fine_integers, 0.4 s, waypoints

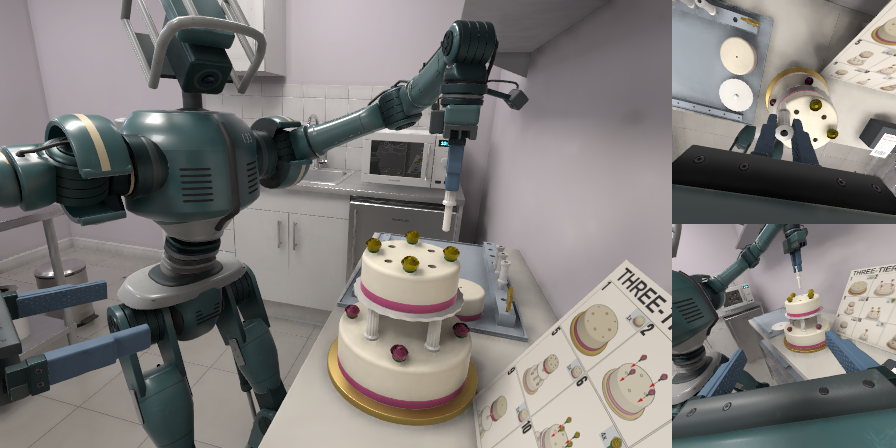R 394 -318 239, 8 99 -9, 100 -8 1, 110. L 526 166 325, 1 0 -100, 42 -91 0, 21. Base. Camera 757 -429 438, -59 75 -30, 77 63 4
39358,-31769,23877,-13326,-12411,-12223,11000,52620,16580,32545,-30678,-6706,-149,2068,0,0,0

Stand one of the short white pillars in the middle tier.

39366,-31798,23829,-13330,-12401,-12220,11000,49347,4386,32896,-30600,-7147,-43,1476,-2,23,3
